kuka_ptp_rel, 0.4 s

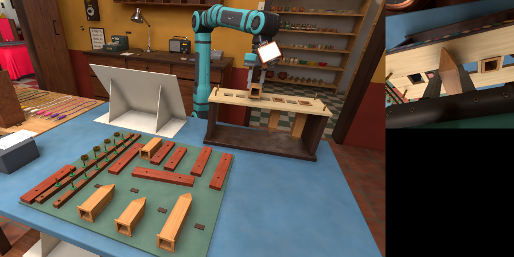R joints -24 -13 107 -6 78 36, 524 177 1017, 18 -4 -98, 20 98 0, 33. Base. Camera 1351 -55 1248, -88 -1 -47, -3 100 4

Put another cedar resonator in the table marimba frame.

PTP_REL {A1 0.00, A2 0.00, A3 0.80, A4 -0.02, A5 -0.80, A6 0.09}
GRIP(27.3)
